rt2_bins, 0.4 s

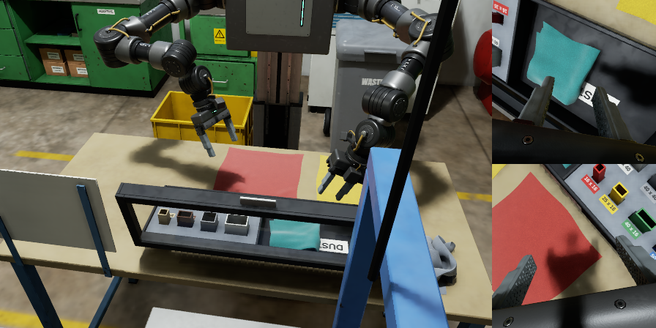R 490 -129 183, 22 39 -89, 87 -50 0, 95. L 628 193 149, 3 -41 -91, -12 90 -41, 46. Base. Camera 1513 84 884, -80 -11 -60, -14 99 0

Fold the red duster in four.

0 113 124 114 117 136 148 69 91 115 122 139 144 171 134 128 128 128
